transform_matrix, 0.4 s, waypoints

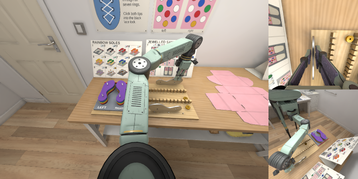R 789 -289 89, 1 0 -100, -100 -1 -1, 13. Base. Head 3 45. Camera 237 4 497, 71 4 -71, 5 -100 0
matrix: 0.011 -1.000 0.007 0.789 -1.000 -0.011 -0.002 -0.289 0.002 -0.007 -1.000 0.089; gripper: 0.013
base: 0.000 0.000 0.000
head: 0.051 0.785

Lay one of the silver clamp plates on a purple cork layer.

matrix: 0.010 -1.000 0.007 0.789 -1.000 -0.010 -0.003 -0.289 0.003 -0.007 -1.000 0.087; gripper: 0.000
